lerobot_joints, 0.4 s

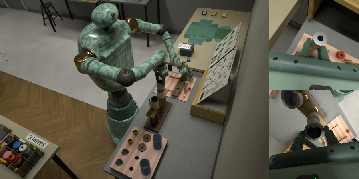R joints 96 4 -98 92 -119 99 -10, 403 48 331, -1 0 -100, -92 40 1, 55. L joints 44 60 -91 81 5 -41 122, 475 478 66, 65 26 -71, 37 -93 0, 20. Torso joints 399. Base. Camera 866 -772 1234, -46 53 -72, 82 56 -11
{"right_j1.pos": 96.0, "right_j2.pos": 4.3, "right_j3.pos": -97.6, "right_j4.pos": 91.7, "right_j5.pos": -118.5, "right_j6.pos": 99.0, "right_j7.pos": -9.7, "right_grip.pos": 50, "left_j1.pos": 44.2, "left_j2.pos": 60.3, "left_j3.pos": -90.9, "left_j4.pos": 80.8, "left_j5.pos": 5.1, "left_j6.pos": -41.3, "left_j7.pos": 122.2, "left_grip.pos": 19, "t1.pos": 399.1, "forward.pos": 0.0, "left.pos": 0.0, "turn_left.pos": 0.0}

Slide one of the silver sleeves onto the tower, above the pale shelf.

{"right_j1.pos": 94.8, "right_j2.pos": 4.3, "right_j3.pos": -98.3, "right_j4.pos": 91.5, "right_j5.pos": -119.4, "right_j6.pos": 97.8, "right_j7.pos": -9.2, "right_grip.pos": 41, "left_j1.pos": 44.2, "left_j2.pos": 60.1, "left_j3.pos": -90.9, "left_j4.pos": 80.5, "left_j5.pos": 4.9, "left_j6.pos": -41.2, "left_j7.pos": 122.3, "left_grip.pos": 9, "t1.pos": 399.1, "forward.pos": 0.1, "left.pos": 0.1, "turn_left.pos": 0.0}
